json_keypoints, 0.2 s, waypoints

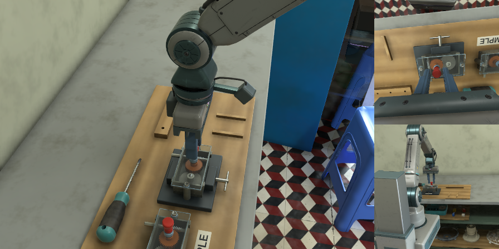R 582 50 917, 0 1 -100, -12 99 1, 26. Camera 414 541 1438, 26 -70 -67, -94 -34 -1
{"arm": {"points": [582.6, 48.8, 1037.1, 585.1, 26.8, 916.9, 579.4, 72.5, 917.3]}}

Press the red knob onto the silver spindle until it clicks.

{"arm": {"points": [582.7, 48.9, 1046.0, 585.2, 26.9, 925.8, 579.5, 72.6, 926.2]}}
